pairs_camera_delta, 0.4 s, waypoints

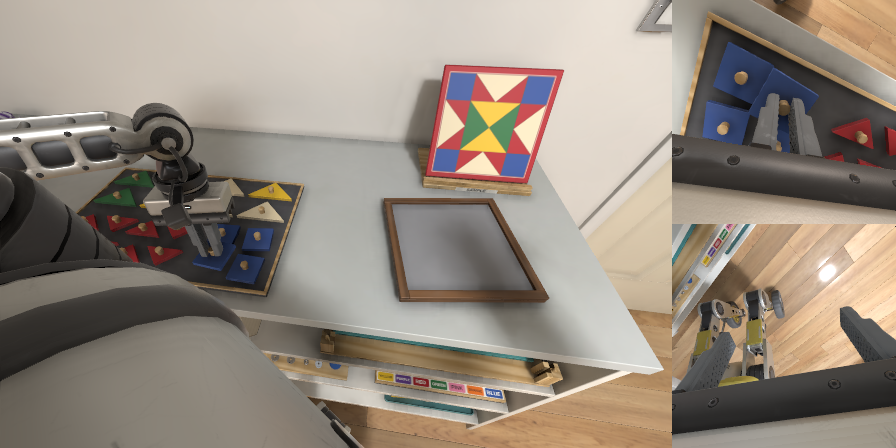R 377 194 86, 0 68 74, 78 46 -43, 110. L -222 43 489, 1 77 64, -100 5 -5, 12. Base. Head 39 47. Camera 1253, 0 -68 -74

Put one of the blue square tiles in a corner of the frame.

R: position x=+0 y=+0 z=+1 | L: position x=+145 y=-4 z=-16 rotation rx=+0.2 ry=-2.5 rz=-2.7 grip=-12 | base forward=+0 left=+0 turn_left=+0.0 | head pan=-0.1 tilt=+0.0
